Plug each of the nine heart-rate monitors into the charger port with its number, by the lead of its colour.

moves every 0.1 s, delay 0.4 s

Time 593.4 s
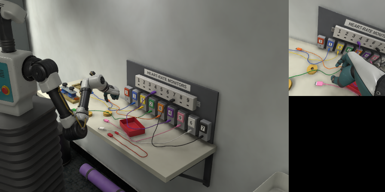C524 R452701688488594532582491556019t515523624i515570625m506544575r490540566l479539560e415701593

R512535524506491512500
R508538521506496514500
R503536516505501513500
R499528511503502510500
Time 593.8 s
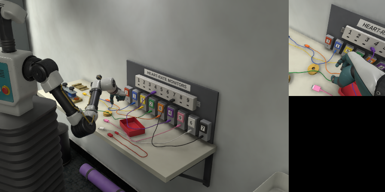C524 R459709696479594528566493574019t515523624i515570625m506544575r490540566l479539560e426695593

R498515505501502505500
hold
hold
hold
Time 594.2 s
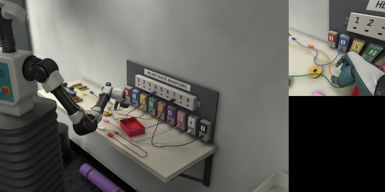C524 R461724704461586533563499577019t515523624i515570625m506544575r490540566l479539560e427695598

hold
R489502494
R479506487
R470510481500501500500
R469511479
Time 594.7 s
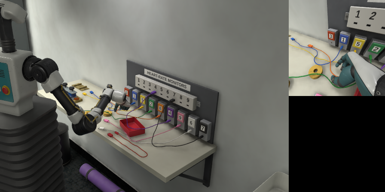C524 R461726705459585534564500577019t515523624i515570625m506544575r490540566l479539560e426696600

R469513479
R473515482
R482517489
R491517495
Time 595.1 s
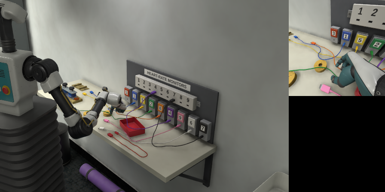C524 R453729700460585534565500576019t515523624i515570625m506544575r490540566l479539560e422698594

R497516499
R498514500
R499508501
hold
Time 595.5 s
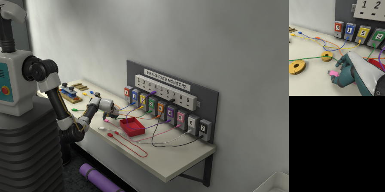C524 R444736694460585535565500576019t515523624i515570625m506544575r490540566l479539560e413700586

hold
hold
Rt500504500i500496500
hold
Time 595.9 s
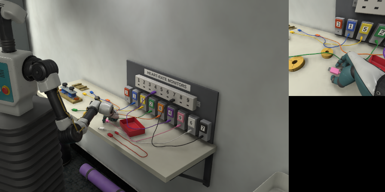C524 R444740693460585534565500576019t515523624i515570625m506544575r490540566l479539560e410701586

R499499501i500496500
Rt499504500i500496500
Rt499504500i500496500
Rt499504500i500495500
Rt499504500i500495500
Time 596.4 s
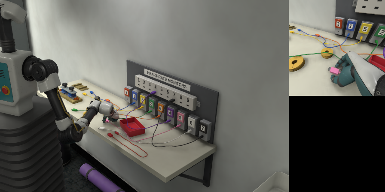C524 R444740693460585534565500576015t516525624i515568625m506544575r490540566l479539560e411701586

Rt499504500i500495500
Rt500505499i501495499m500500499
Rt501517494i503483493m500500497r500500498l500501498
Rt502527489i505474488r500500497l501500497
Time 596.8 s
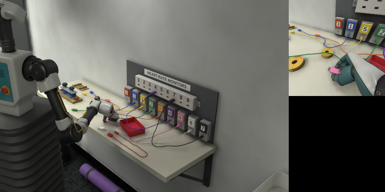C524 R443740693460585534565500576009t516529624i515563625m506544575r490540566l479539560e410701586

Rt501519493i503482493m500500497l501500497
Rt501513496i502488496m500500497r500500497l501501497
Rm500500497r500500497l501500498
Rm500500497r500500497l500500498
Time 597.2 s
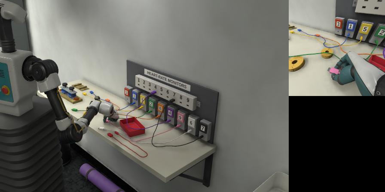C524 R444740693460585534565500576006t516531624i516560625m506544573r490540566l479539559e411701586

Rm500500497r500500497l500500498
hold
Rm500500497r500501497l500501498
hold
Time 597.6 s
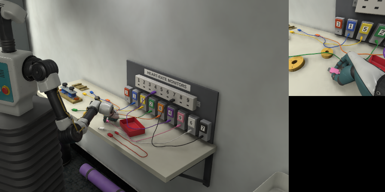C524 R444740693460585534565500576006t516531624i516560625m507544569r490540561l479540555e410701586

Rm500500497l500501498
hold
Rm500501498r500501499l500501499
hold
hold
Rr499501499
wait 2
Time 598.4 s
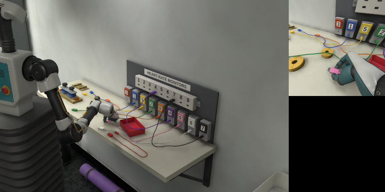C524 R444740693460585534565500576006t516531624i516560625m507545563r490542556l478542551e410701586

R500485500502498498500
R501471500503496494500
R503457500504495490500
R504450500504494488500
R507445500503494487500
R511444500501496486500
R518447499499500487500
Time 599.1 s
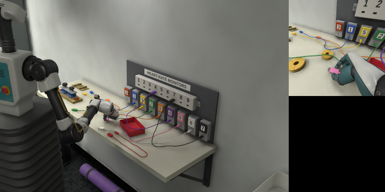C524 R444735693462585535563496578006t516531624i516560625m507545563r490542556l478542551e413700584

R525450499498504488500r500501500
R531461498497510491500
R534472498497515495500
R529481498498514498500t501515495i502486494
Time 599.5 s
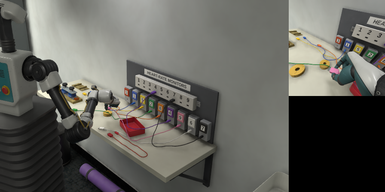C524 R447718693473589536556484581006t516531624i516560625m507545563r490542556l478542551e423695581

R521486499499510499500
R511492500499506499500t501513496i502487496
hold
Ri502487496
